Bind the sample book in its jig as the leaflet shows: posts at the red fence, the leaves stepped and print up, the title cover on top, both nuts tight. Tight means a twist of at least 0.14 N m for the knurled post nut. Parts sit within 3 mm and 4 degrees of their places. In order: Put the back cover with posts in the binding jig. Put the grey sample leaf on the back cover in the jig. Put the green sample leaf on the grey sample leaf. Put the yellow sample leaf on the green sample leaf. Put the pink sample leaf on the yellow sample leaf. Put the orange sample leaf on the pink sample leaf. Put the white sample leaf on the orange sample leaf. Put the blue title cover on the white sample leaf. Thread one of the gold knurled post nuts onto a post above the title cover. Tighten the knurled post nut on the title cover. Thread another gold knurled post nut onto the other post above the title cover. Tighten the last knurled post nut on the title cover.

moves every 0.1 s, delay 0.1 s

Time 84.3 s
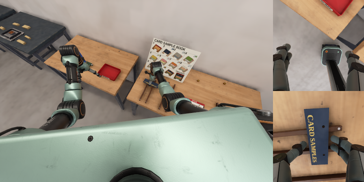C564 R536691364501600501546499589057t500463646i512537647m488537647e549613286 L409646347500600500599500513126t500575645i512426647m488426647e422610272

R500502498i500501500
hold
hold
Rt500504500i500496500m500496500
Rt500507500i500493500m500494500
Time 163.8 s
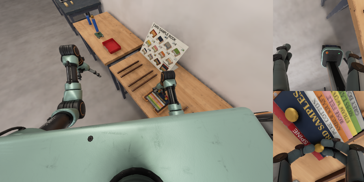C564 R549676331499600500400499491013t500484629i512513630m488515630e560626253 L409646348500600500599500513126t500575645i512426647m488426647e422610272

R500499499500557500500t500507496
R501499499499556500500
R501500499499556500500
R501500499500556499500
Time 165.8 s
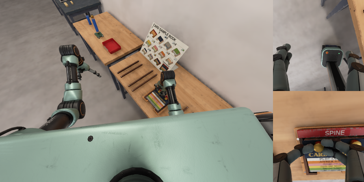C564 R549676331500600500562500422015t500482630i512513630m488515631e560626253 L409646347500600500599500513126t500575645i512426647m488426647e422610272

R500498499500445500500t500495500i500506500m500506500
R500498499501444500500t500497500i500505500
R500498499501444500500t500499500i500504500
R500498499500443500500
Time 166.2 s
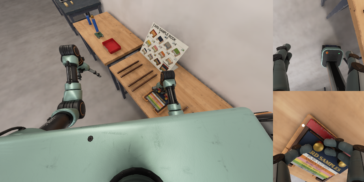C564 R549676331500600500600500494026t500477629i512520630m488521631e560626253 L409646348500600500599500513126t500575645i512426647m488426647e422610272

R500498499500444500500
R501499499500443500500
R501499499500444500500
R501499499500444501500
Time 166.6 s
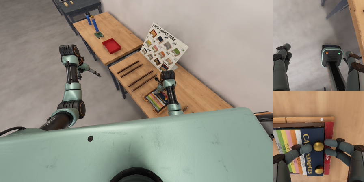C564 R549676331500600500577500564027t500477629i512521630m488522631e559626253 L409646348500600500599500513126t500575645i512426647m488426647e422610272

R500499499500443501500
R500499499501444500500
R500499499501444500500
R501499499500443500500
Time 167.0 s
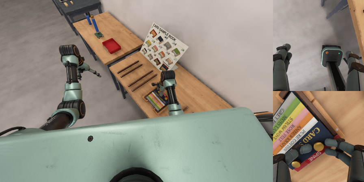C564 R549676331499600500492500600027t500477629i512521630m488522631e560626253 L409646348500600500599500513126t500575645i512426647m488426647e422610272

R501499499500444500500
R501499499500444500500
R501500499501443500500
R500499500501443500500
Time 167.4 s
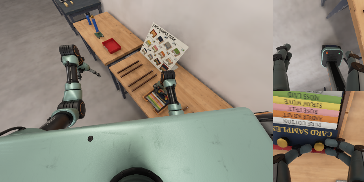C564 R549676331500600500420500560027t500477629i512521630m488522631e560626253 L409646348500600500599500513126t500575645i512426647m488426647e422610272

R500499499500443500500
R500500499500444500500
R500501499500444500500t500507500i500495500m500495500
R500500500500444500500
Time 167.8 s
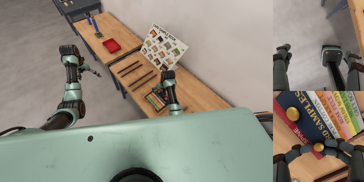C564 R549676331499600500402499479027t500477629i512521630m488521631e560626253 L409646348500600500599500513126t500575645i512426647m488426647e422610272

R500500500501443500500m500495500
R500500499501444500500t500498500i500495500m500495500
R500500498500451500500t500498500i500500501m500499500
R500500499500473500500t500503497i500497498m500497498
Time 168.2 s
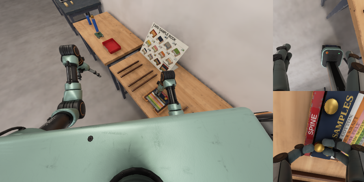C564 R549676331499600500451500413017t500482630i512515630m488516631e560626253 L409646348500600500599500513126t500575645i512426647m488426647e422610272

R501500499500491500500t500509495i500495497m500494496
R501499499
Rt500507498i500495499m500494498
Rm500493498
Ri500495498
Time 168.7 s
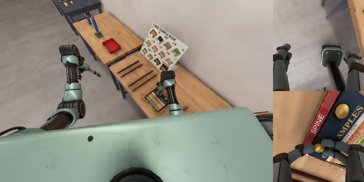C564 R549677331499600500465499406013t500484628i512514629m488515630e560626253 L409646348500600500599500513126t500575645i512426647m488426647e422610272

R500499499500517500500t500506497
R500500499500540500500m500494497
R500500499500552500500t500505497i500496498
R500499499500555500500
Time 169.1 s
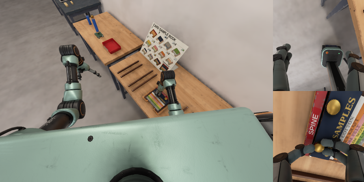C564 R549676331499600500439499421013t500484629i512513630m488515631e560626253 L409646348500600500599500513126t500575645i512426647m488426647e422610272

R501499499500556500500t500506497m500493497
R501499499500556500500t500507496i500495497m500493496
R500499499500557500500
R500499499500557500500t500508497i500494497m500492496
